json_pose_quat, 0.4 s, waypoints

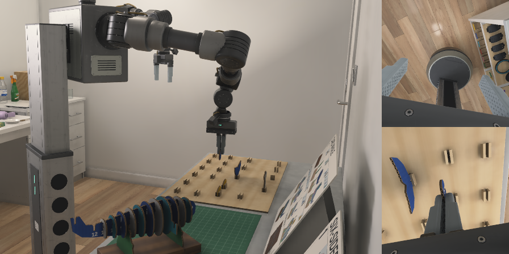R 429 -371 101, 0 0 -100, -63 77 0, 3. L 501 169 332, 0 0 -100, 0 -100 0, 110. Base. Camera -603 -1583 515, 58 79 -20, 81 -59 3
{"right": {"position": [0.429, -0.371, 0.101], "rotation": [0.001, -0.337, 0.941, -0.001], "gripper": 0.003}, "left": {"position": [0.501, 0.169, 0.332], "rotation": [0.000, 1.000, 0.000, -0.001], "gripper": 0.110}, "base": [0.000, 0.000, 0.000]}

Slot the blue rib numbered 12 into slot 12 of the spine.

{"right": {"position": [0.326, -0.480, 0.116], "rotation": [0.002, -0.408, 0.913, 0.000], "gripper": 0.000}, "left": {"position": [0.501, 0.168, 0.333], "rotation": [0.000, 1.000, 0.000, 0.000]}}
